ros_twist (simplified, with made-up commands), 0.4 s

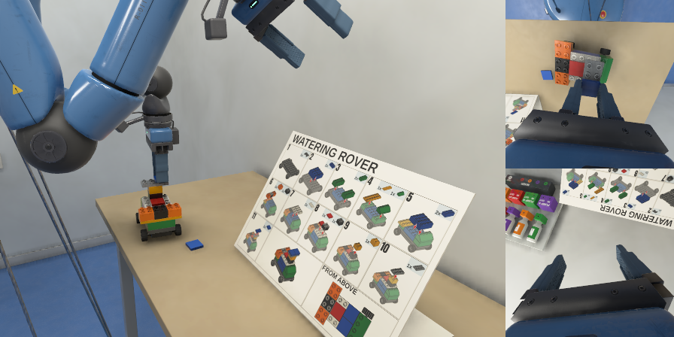R 551 -249 456, 81 -6 -58, -25 86 -44, 94. L 338 118 139, 0 0 -100, -10 100 0, 31. Base. Camera 293 -762 449, 29 90 -32, 95 -30 3

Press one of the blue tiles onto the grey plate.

right_twist: {linear: {x: 0.000, y: 0.000, z: 0.000}, angular: {x: 0.00, y: 0.00, z: 0.00}}
right_gripper: {position: 0.094}
left_twist: {linear: {x: 0.000, y: 0.000, z: -0.021}, angular: {x: 0.00, y: 0.00, z: 0.00}}
left_gripper: {position: 0.000}
cmd_vel: {linear: {x: 0.000, y: 0.000}, angular: {z: 0.000}}
